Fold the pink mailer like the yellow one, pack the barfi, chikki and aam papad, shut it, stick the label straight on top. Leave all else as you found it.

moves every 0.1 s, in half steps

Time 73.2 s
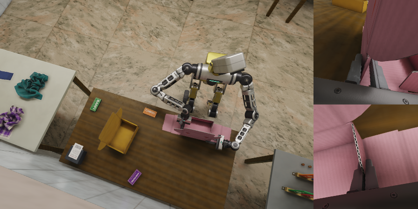C571 R530913334488587452403500525002e477873401 L577907310407524526527501596017e667893357

L514502497496496494500
L530500498493490491500
L538496497481494492500
L541494495468502493500
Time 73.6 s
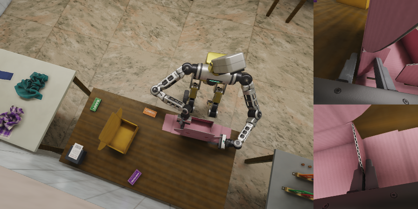C571 R530913333488587452403500525002e477873401 L582907310407530520523506597034e673892359

L541492495465506491500
L540490497465508491500
L540490497462508493500
L541492495462508493500
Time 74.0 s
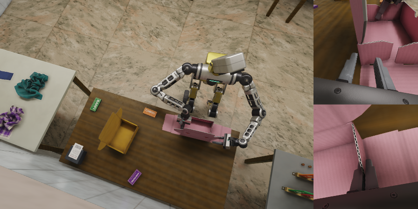C571 R530913333488587452403500525002e477873401 L591904309410540515529531591034e680889360

L542496497463506491500
L542498499463506491466
L542502503462508493500
L542502503464508493500
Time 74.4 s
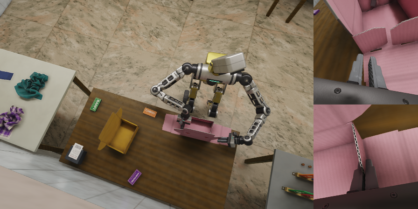C571 R530913333488587452403500525002e477873401 L600904309413549507536553577000e688887364

L542504503465508491500
L542502503463508491500
L542502503463508491500
L542502503464508493500e538484529
